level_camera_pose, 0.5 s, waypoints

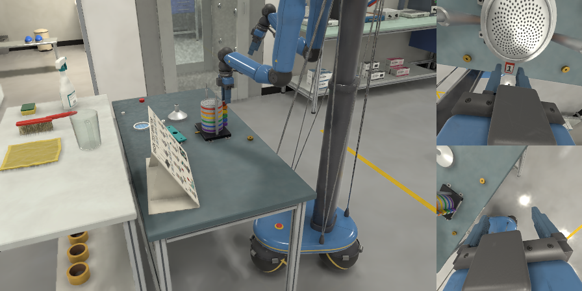R 185 498 2003, -33 94 12, 36 1 93, 93. L 24 659 1675, 0 100 0, -34 0 94, 34. Base. Camera 822, -1 48 88, 100 2 0
R546625751467594512536501593093 L506665669500600500466500594034 B500500500

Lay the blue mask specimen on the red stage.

L496650664485599494466501594034
